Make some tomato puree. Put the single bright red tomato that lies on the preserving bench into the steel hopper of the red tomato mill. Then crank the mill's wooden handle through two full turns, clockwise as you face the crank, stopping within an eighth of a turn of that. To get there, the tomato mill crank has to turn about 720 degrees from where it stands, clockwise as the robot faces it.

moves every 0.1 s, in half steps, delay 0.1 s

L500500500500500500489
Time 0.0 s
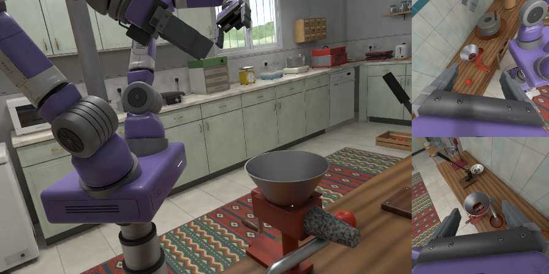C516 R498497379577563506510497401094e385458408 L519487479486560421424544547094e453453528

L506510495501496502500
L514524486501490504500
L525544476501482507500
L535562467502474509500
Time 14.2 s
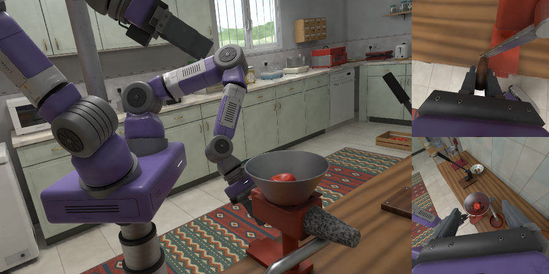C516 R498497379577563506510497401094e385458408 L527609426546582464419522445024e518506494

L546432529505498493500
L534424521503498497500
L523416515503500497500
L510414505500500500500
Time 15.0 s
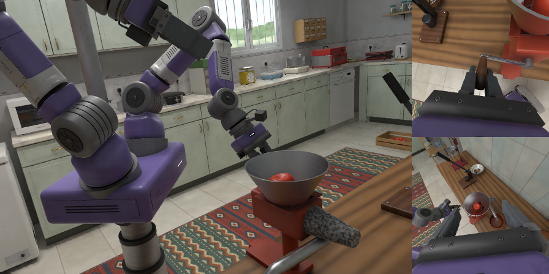C516 R498497379577563506510497401094e385458408 L534577431549581467420527447024e501475501

L452438465492500509504
L441450456491500511500
L434460451488500513500
L429478447489500515500
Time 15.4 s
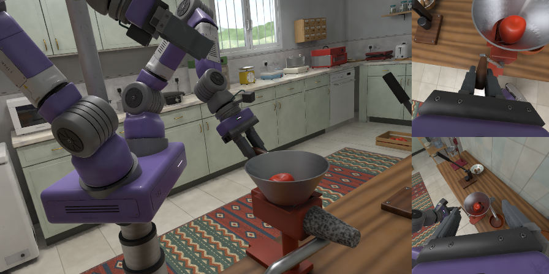C516 R499497379577563506510497401094e385458408 L523565423544583464419519445024e492467500

L425494446489500515500
L424512444489502515500
L428528446490502513500
L436544452490500513500
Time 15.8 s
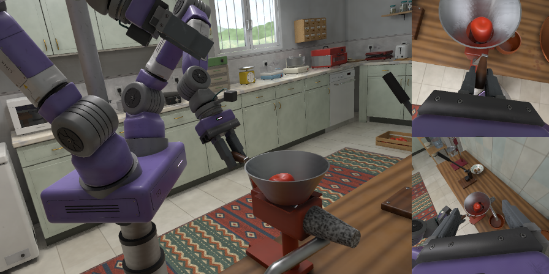C516 R498497379577563506510497401094e385458408 L508564413535584459418507444024e492466494

L442556457490502513500
L453568464492502509500
L463576471494500508500e548574451
L475580480497500505490e547582457
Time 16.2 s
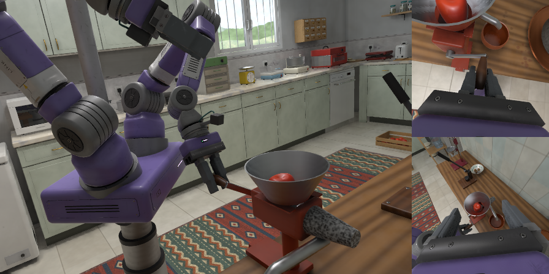C516 R498497379577563506510497401094e385458408 L496576405529584454417498444024e499476483

L488584489e541580465
L502586499e536576475
L514586507502500499504e535578483
L528580518505500496490e529566494
